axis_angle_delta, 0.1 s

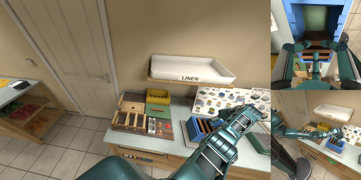R 709 -1 1042, -8 6 -100, -95 -30 5, 31, tips 0 -24 153, 21 12 152, -20 12 152. Base. Head 55 42. Camera 78 68 1641, 43 61 -67, 82 -57 0

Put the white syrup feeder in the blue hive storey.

position: -1.3 1.4 1.7; rotation: 0.00 0.00 1.00 2.2; gripper: 3.2; thumb: 0.0 0.0 0.0; index: 0.1 0.0 0.1; middle: 0.0 0.0 0.0
